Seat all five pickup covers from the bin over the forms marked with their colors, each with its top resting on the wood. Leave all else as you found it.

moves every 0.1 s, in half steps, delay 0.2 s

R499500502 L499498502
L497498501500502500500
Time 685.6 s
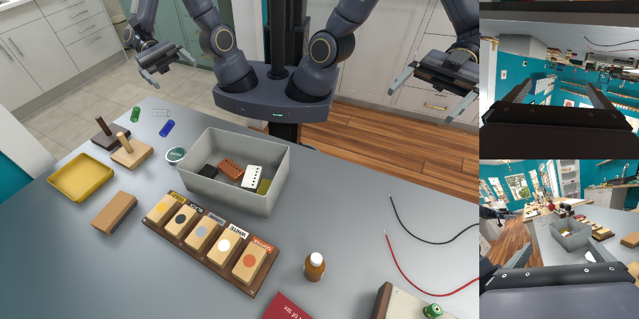C547 R447581407563515424423510437110e438515497 L583587362426526438566510426110e590516438

L489500498501508498500
R502498501 L476500497501518498500
L461500495502528497500
L447500494504538493500
R499500502 L433500495504550489500
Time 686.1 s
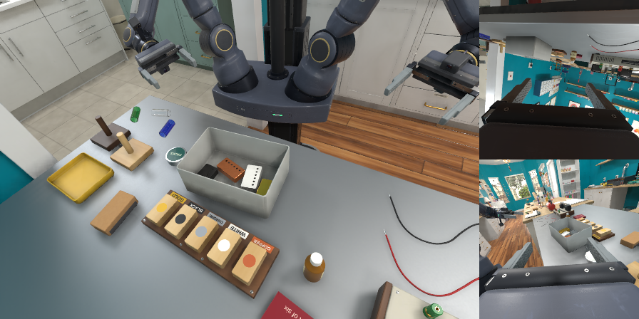C547 R447581407563515424423510438110e438515497 L580588361421527445559510420110e591517437

L426502496505558484500e505514456
L425504497504560481500e500516449
L422504498504562477500e495516446
L425504497503564472500e488516442
L426504496501564468500e477516440
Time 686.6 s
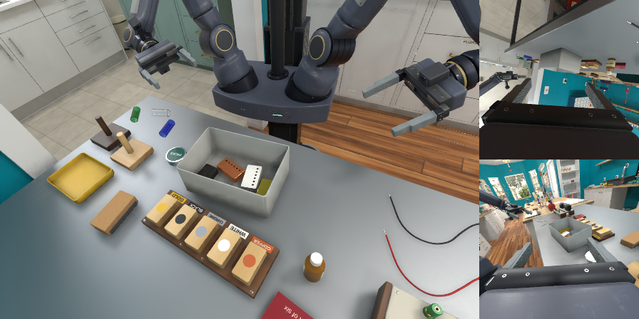C547 R447581407563515424423510438110e438515497 L561589359409541492513509401110e593520427

L429502490498560464500e467516441
L431498487494554464500e458514445
L436494486489546463500
L439490485488540465500
L445488483488532470500
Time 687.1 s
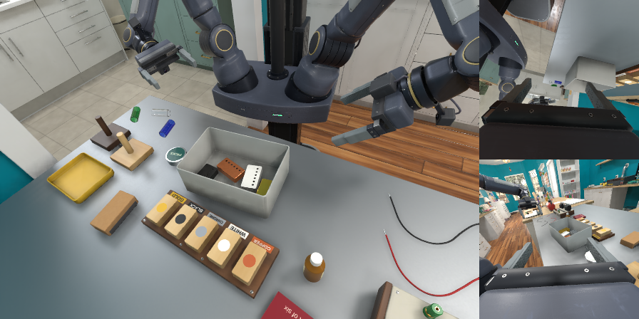C547 R447581406563515424423511438110e438515497 L541589356436568536462513409110e586525411

L449488484486524473500
L456486488487518478500
L467488492490514485500
L480492495492510490500
L491496499
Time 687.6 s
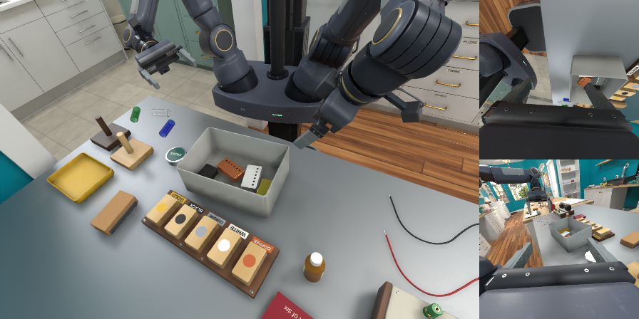C547 R447581407563515424423510438110e438515497 L527586352466585540443516419110e573526402

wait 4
L501498503
hold
hold
L479500504492504493460
L456502504485506486460
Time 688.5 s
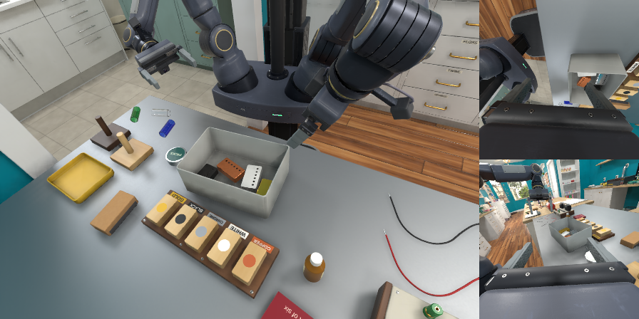C547 R447581407563515424423510437110e438515497 L525585351470587539441515421110e570526402

L436504506478508482460
L427506506473510479500
L421506504471512478500
L422506502473510479460
L421506504471508478466
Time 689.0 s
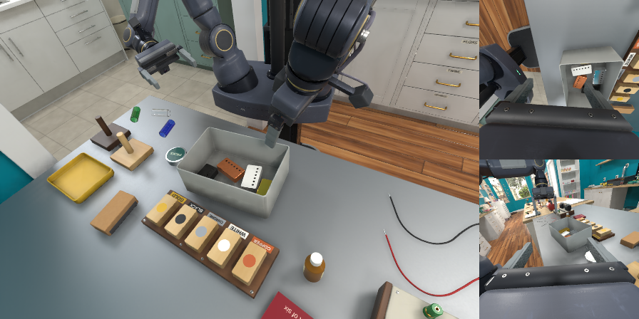C547 R447581407563515424423510438110e438515497 L512587352484595526438511423096e562524404

L423508505470508480500
L423508505470508480500
L425508505472508481500
L442506503478506487500
L461504503485504491500
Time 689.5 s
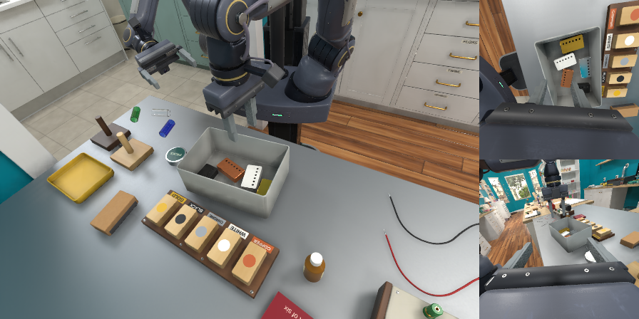C547 R447581407563515424423510438110e438515497 L490589353506600500433504426047e544525406

L483502501491502495500
L495500501
L499500502498500499500
hold
hold
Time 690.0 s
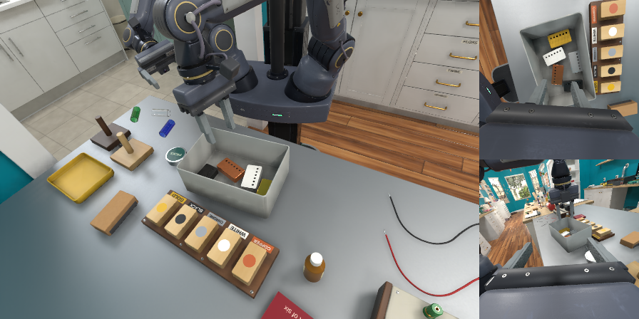C547 R447581407563515424423511438110e438515497 L480590353514598487430500428047e535526408

hold
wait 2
L503518502
L505540503499502502500
L504566505e505508487
L504584505
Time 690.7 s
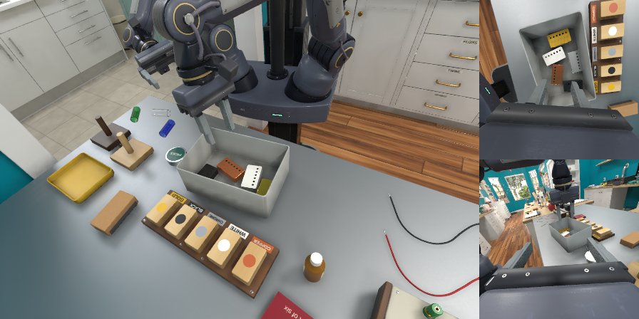C547 R447581407563515424423511438110e438515497 L480592353514598487430500428047e534526408

L504590505
L504580505
L502558504
L503538502
L502522501
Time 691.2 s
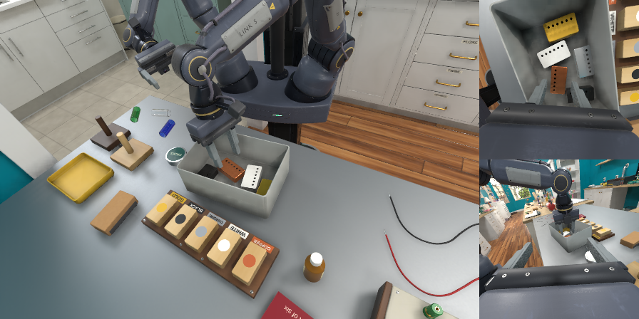C547 R447581407563515424423511437110e438515497 L481613354514598486430500429047e533529404

L502518501
L502512501
L502508501500500500481
L502504501
hold
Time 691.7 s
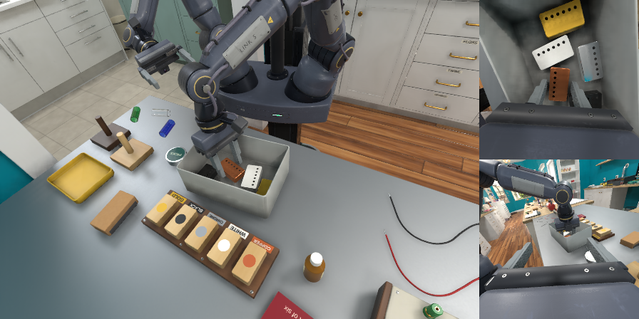C547 R447581407563515424423511437110e438515497 L481621354513598486430500429047e532531403

hold
hold
hold
hold
L502474501
L502448501500502500500
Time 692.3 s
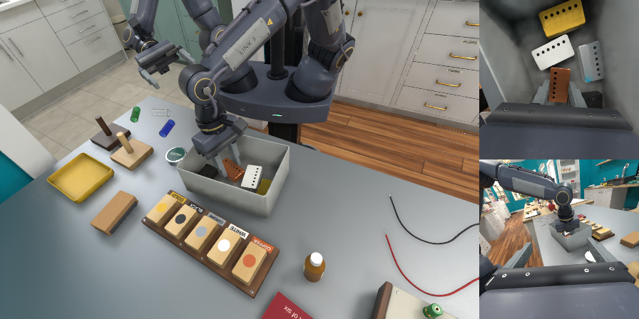C547 R447581407563515424423511437110e438515497 L481621354514598487430500429037e532531403

L502430501497506498500
L504426498493510496500
L505432491489518491500
L506440485484526488500
L507448476482528487500
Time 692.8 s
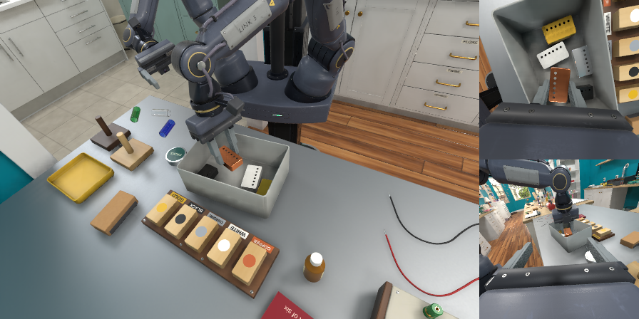C547 R447581407563515424423511437110e438515497 L481608354514598483427499432037e534527406

L509456466479530488500
L513468454478530489500
L513480450477530491500
L514488445477528491500
L514490445478530494500
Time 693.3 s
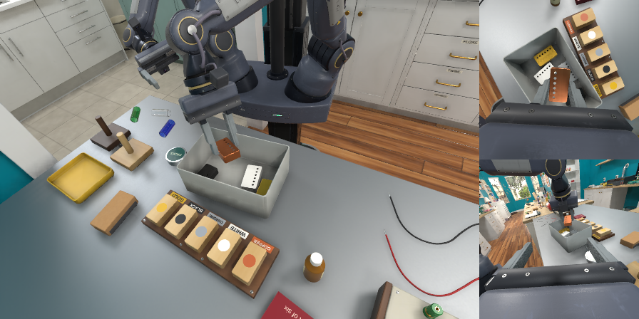C547 R447581407563515424423511437110e438515497 L483595345518591463411498454037e536524411

L515494444477530496500
L516496442479530497500
L516498437487532499500
L515500435499534502500
L516504437510534503500
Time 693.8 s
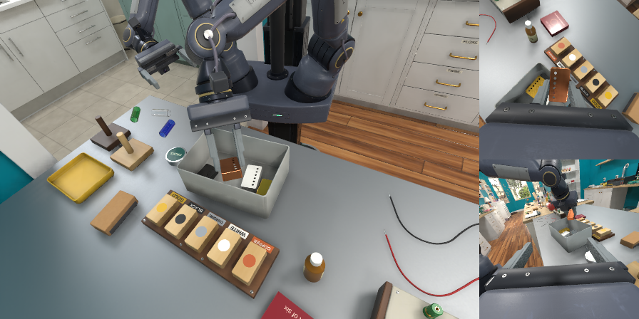C547 R447581407563515424423511437110e438515497 L486593330509580441402497481037e540523410

L517506440517534503500
L515508444518532501500
L514510445519532500500
L511514446520532498500
L513520447519532495500
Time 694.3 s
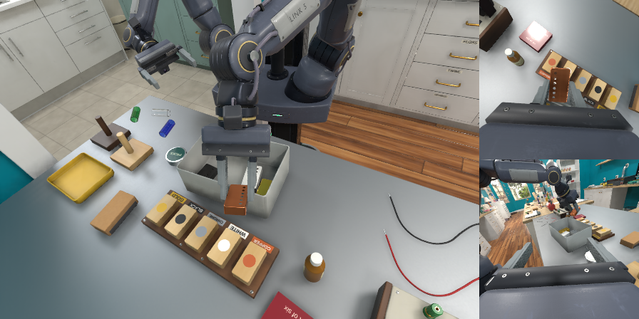C547 R447581407563515424423511438110e438515497 L490595312490585449401496512037e549529398

L512526449519532495500
L511530453517530494500
L509534466515528495500
L506534478512524495500
L505532484510520494500
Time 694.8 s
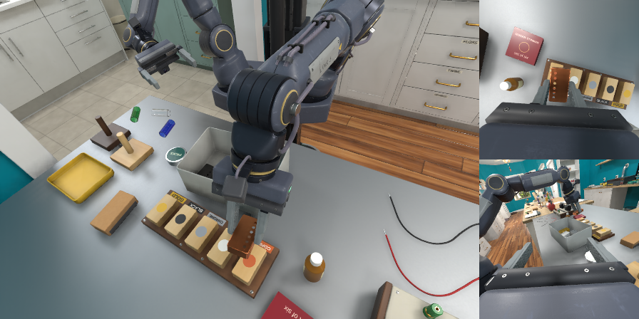C547 R447581407563515424423510438110e438515497 L493601298481594471409494540037e546549381

L504530493505512496500
L502528501
L503514502500500500500
hold
L501502503
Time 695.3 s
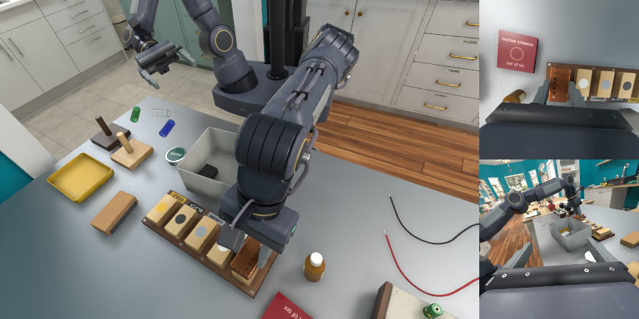C547 R447581407563515424423511437110e438515497 L494610294481596481416494553037e539564376

hold
hold
hold
hold
L503504502501500498507
L502508504505500496500
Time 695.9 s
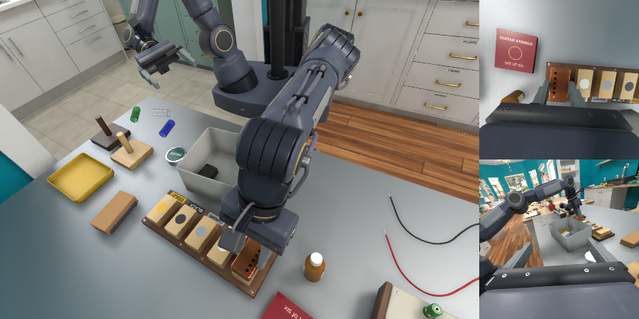C547 R447581407563515424423511438110e438515497 L494611294481596481416494553037e539564375

L500510504
L498508503
L499502502
L495502501498500499500
L495500501496500495500
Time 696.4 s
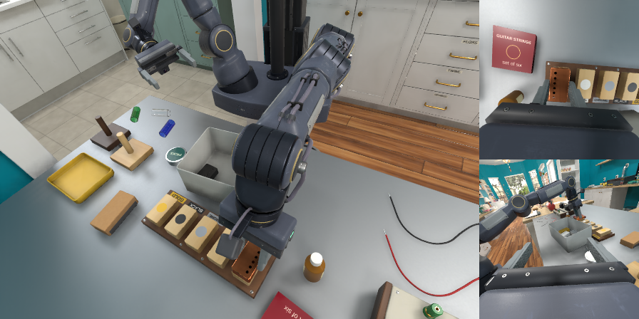C547 R447581407563515424423511437110e438515497 L494613294483597483415494553037e535569375

L499502502494500490500
L501508503
L502514501499500497500
L503516502
L502516501501500498500
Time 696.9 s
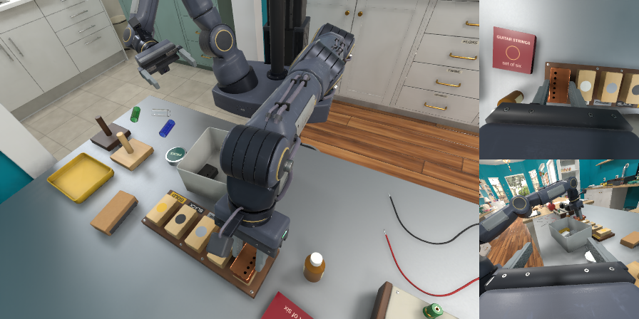C547 R447581407563515424423511437110e438515497 L493615294488597481415500553037e533569375

L503506502
hold
hold
hold
L501498503500500500510
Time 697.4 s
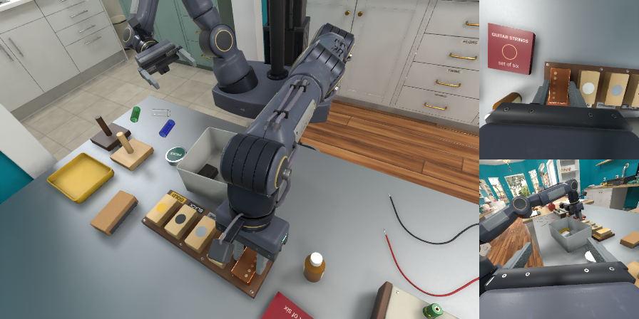C547 R447581407563515424423511438110e438515497 L493618294489598482415500553037e533571375

L501498503500500500509
hold
hold
hold
hold
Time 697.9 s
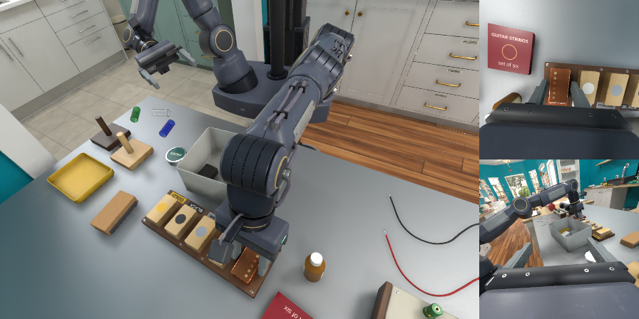C547 R447581407563515424423511437110e438515497 L493618294489598482415500553047e532571375

hold
L503484502496500502500
L502468504495500504500
L503456511491498507500
L501454522489494507500
L506448529486492508500e563412528
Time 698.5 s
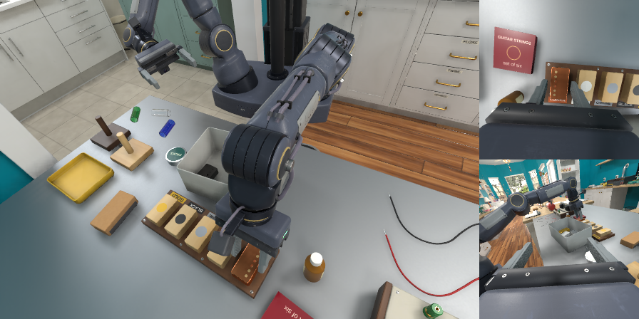C547 R447581407563515424423510437110e438515497 L493614294487597479415500553046e535567376

L504452537482494510500
L501456545478494513500
L504460556476492514500
L505466566473490514500
L504472579473490514500
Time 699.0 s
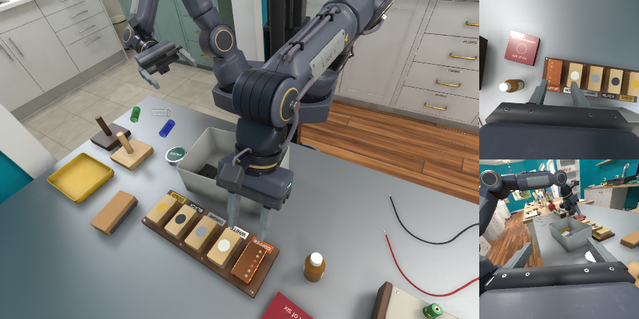C547 R447581407563515424423511437110e438515497 L493601303480590462412500547046e552542385

L504480588479490511500
L503488590493490503500
L503494585515488495500
L504500579529488490500
L506502580536490486500
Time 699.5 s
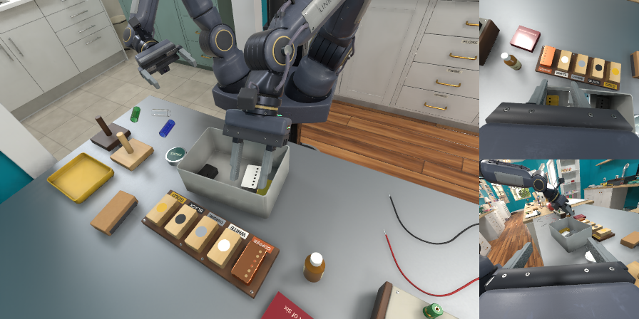C547 R447581407563515424423510437110e438515497 L494595325478581446407500538046e561523406

L505502582536490486500
L502504583536490486500
L502508567534492490500
L501516542525494494500
L501516522516496496500
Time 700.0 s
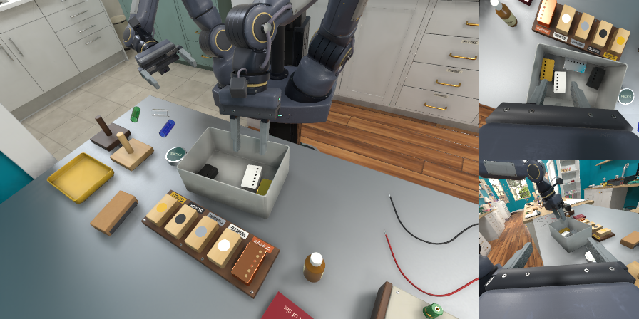C547 R447581407563515424423511437110e438515497 L495596346492595471404500528046e560521410

L500510512
hold
L502500504
hold
hold
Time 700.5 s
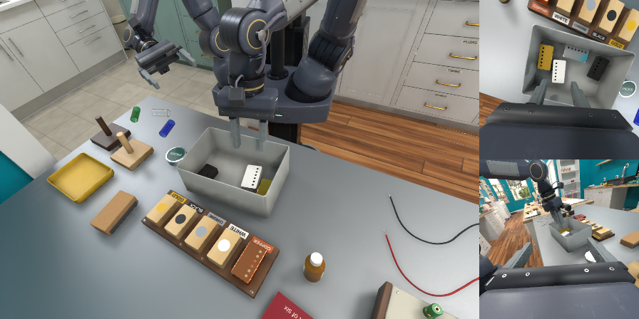C547 R447581407563515424423511438110e438515497 L495599350495598481403500526046e558522408

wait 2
L502520501
L502546501
L502568501502498501500
L501576503e489518472
L501564503e489516475
L501544503500500500500e490512482
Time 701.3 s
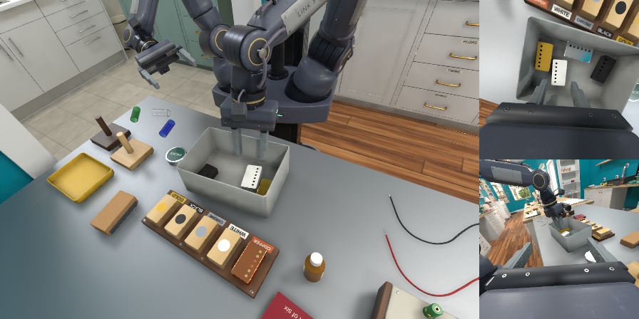C547 R447581407563515424423511438110e438515497 L495608350495598481403500525046e557523406

L502526501
L502520501
L502514501
L502508501500500500483
hold
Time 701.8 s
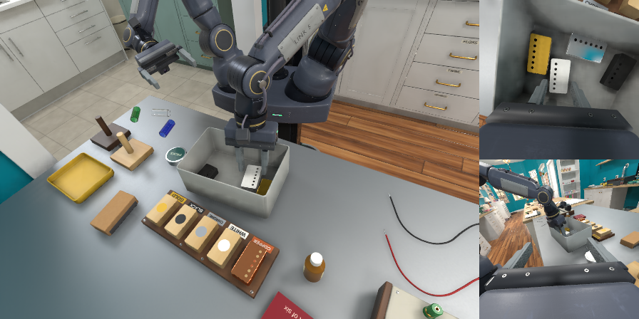C547 R447581407563515424423511438110e438515497 L495620350495598482403500525046e555526401

L502500501
hold
hold
hold
L502500501500500500491
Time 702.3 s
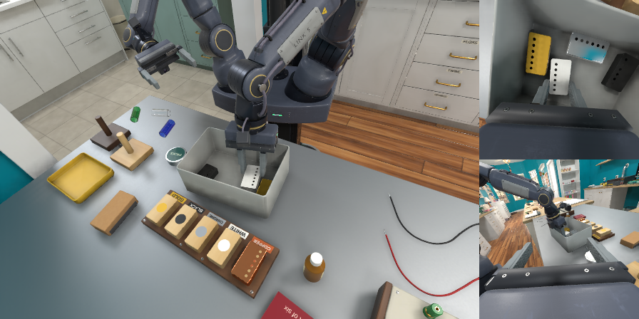C547 R447581407563515424423511438110e438515497 L495621350495598482403500525037e554526401

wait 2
L502476501
L502450501
L500426500495502501500
L499418497486504504500
L498416492477506507500
L497426482471508510500
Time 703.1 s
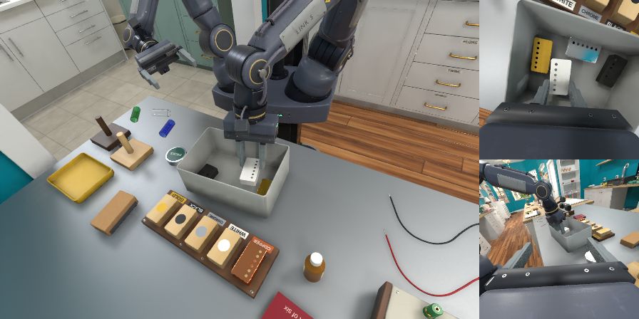C547 R447581407563515424423511437110e438515497 L495612350495598481403500525037e557524404

L492444463467510513500
L488460446467510513500
L485476435469510514500
L483488430470510515500
L482498424483512509500
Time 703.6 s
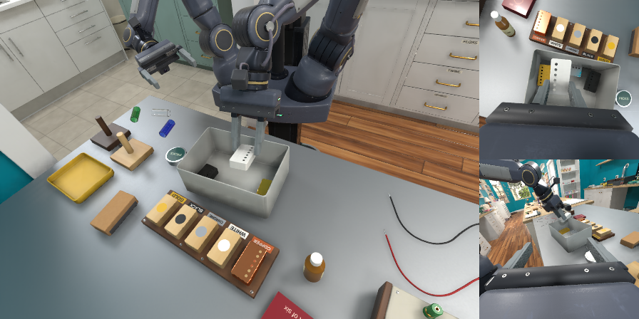C547 R447581407563515424423511437110e438515497 L493595342483588456406498533037e563519413

L480502421501512503500
L481510422516512496500
L484518425527512490500
L483528434530512488500
L485536442529512487500
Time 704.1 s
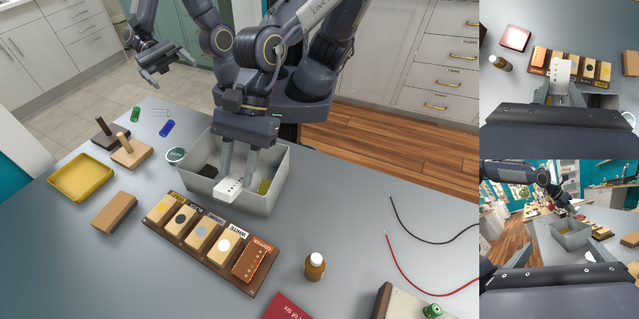C547 R447581407563515424423511438110e438515497 L488594321474584453410496543037e558526401

L488546453527512486500
L493554465524510486500
L497546482517508491500
L500532496
L503516502
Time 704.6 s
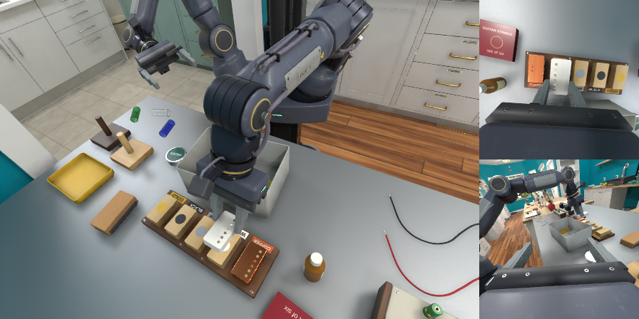C547 R447581407563515424423511438110e438515497 L484606306482596481415494552037e541551381

L503508502
hold
hold
L502498501
hold
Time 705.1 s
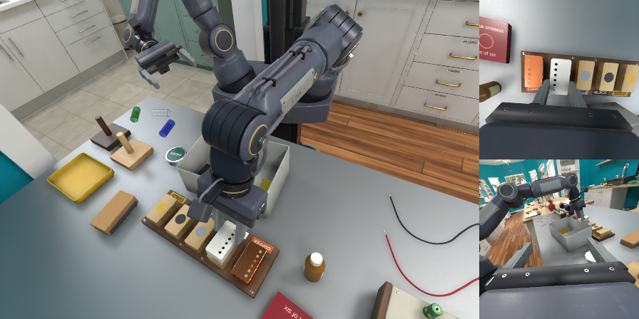C547 R447581407563515424423511438110e438515497 L484612305483597484416494553037e539555379

hold
L502504501500498500500
L502510501
L502510501
L499506502
L497502501501500498500
L493500500
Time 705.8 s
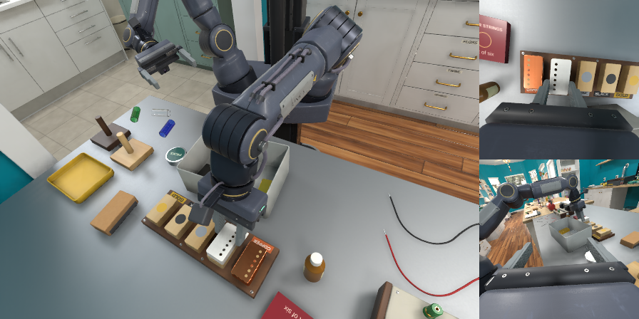C547 R447581407563515424423511437110e438515497 L484613305483597484415494552037e539556379

L495502501501500491500
L499502502498500487500
L499508502498500492500
L502512501499500497500
L503516502
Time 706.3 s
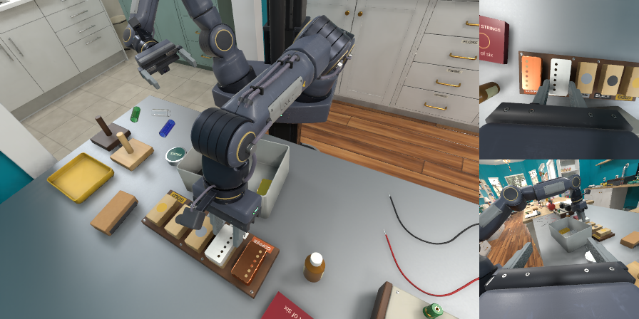C547 R447581407563515424423511438110e438515497 L483614305489598484415499552037e533560379

L503514502
L502508501
hold
hold
L502500501500500500510
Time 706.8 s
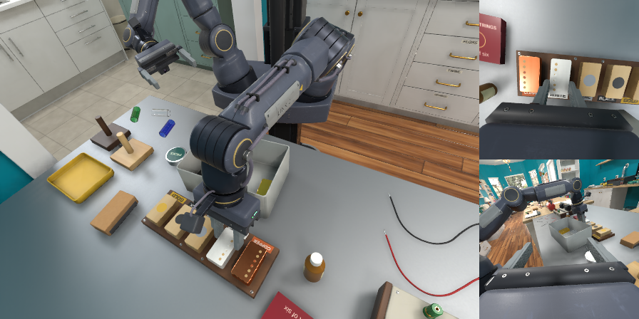C547 R447581407563515424423510438110e438515497 L483618305490598484415500552037e533560379

L502498501500500500509
hold
hold
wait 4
L502484504
L502470504
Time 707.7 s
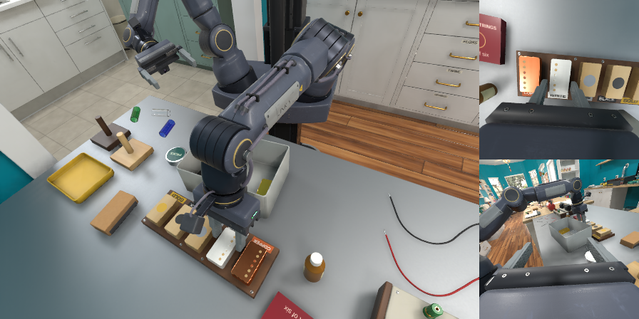C547 R447581407563515424423511437110e438515497 L483618305490598484415500552046e533560379

L501462505495508504500
L500462507491520507500
L501460510487526511500
L499468513486530512462e559456510
L500468516485532514500e564460510
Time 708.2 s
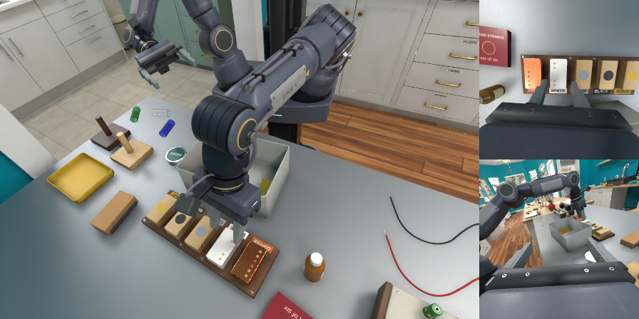C547 R447581407563515424423511437110e438515497 L483610306485597481420500560046e536555380

L499470518485532514500e561468511
L499470521486532515500e557474510
L498472522488532516500
L497474524490532517500
L498478527492532518500
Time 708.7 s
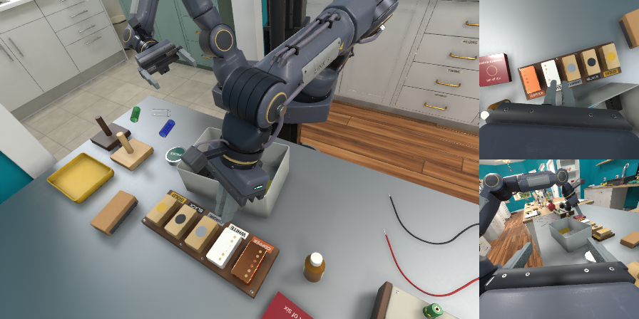C547 R447581407563515424423511437110e438515497 L482601310466591475442500581006e553544383

L497482528494532518500
L496484530495532513500
L496486535498534508500
L496488537500536500500
L496494537503536490500
